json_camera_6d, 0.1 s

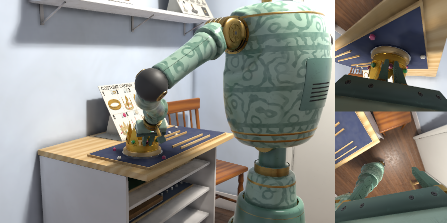R 485 -238 1822, 0 99 17, 74 -11 66, 110. L -81 123 1419, -18 64 75, -96 4 -27, 14. Base. Camera 438, 0 -99 -17
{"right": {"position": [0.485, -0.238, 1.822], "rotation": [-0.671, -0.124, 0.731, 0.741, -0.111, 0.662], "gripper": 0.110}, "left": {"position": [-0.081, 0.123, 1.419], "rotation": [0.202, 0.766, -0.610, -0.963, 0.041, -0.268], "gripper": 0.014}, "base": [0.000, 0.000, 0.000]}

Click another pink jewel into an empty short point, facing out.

{"right": {"position": [0.485, -0.238, 1.822], "rotation": [-0.671, -0.125, 0.731, 0.741, -0.111, 0.662], "gripper": 0.110}, "left": {"position": [-0.080, 0.124, 1.417], "rotation": [0.202, 0.764, -0.613, -0.963, 0.041, -0.266], "gripper": 0.000}, "base": [0.000, 0.000, 0.000]}
